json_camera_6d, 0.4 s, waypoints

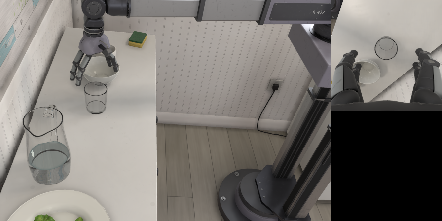R -239 -128 1169, -11 75 65, -74 37 -56, 126, tips 18 -74 146, 18 74 147, -18 74 147, -18 -74 147. Camera 857, 11 -75 -65
{"arm": {"position": [-0.239, -0.128, 1.169], "rotation": [0.661, 0.548, -0.513, -0.742, 0.373, -0.557], "gripper": 0.126, "thumb": [0.018, -0.074, 0.146], "index": [0.018, 0.074, 0.147], "middle": [-0.018, 0.074, 0.147], "ring": [-0.018, -0.074, 0.147]}}

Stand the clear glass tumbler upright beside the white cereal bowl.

{"done": true}
